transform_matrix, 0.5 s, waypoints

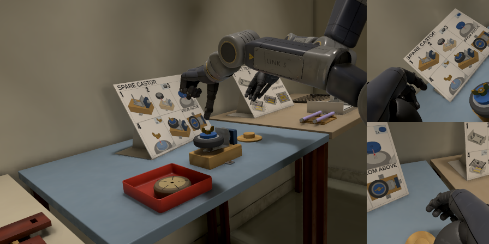R 468 -377 973, 44 28 -86, 53 -85 0, 76, tips 15 1 124, 21 92 125, 4 92 125, -13 93 122, -27 93 108. L 485 14 1009, 41 -19 -89, -77 46 -45, 57, tips 15 3 124, 15 -96 125, 7 -44 74, -10 -40 66, -21 -39 59. Base. Camera 99 711 1130, 52 -83 -20, -85 -51 -9
right matrix: 0.725 0.533 0.436 0.468 0.456 -0.846 0.276 -0.377 0.516 -0.001 -0.857 0.973; gripper: 0.076; thumb: 0.015 0.001 0.124; index: 0.021 0.092 0.125; middle: 0.004 0.092 0.125; ring: -0.013 0.093 0.122; little: -0.027 0.093 0.108
left matrix: -0.492 -0.766 0.414 0.485 -0.869 0.456 -0.191 0.014 -0.043 -0.454 -0.890 1.009; gripper: 0.057; thumb: 0.015 0.003 0.124; index: 0.015 -0.096 0.125; middle: 0.007 -0.044 0.074; ring: -0.010 -0.040 0.066; little: -0.021 -0.039 0.059
base: 0.000 0.000 0.000

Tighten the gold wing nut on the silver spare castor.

done
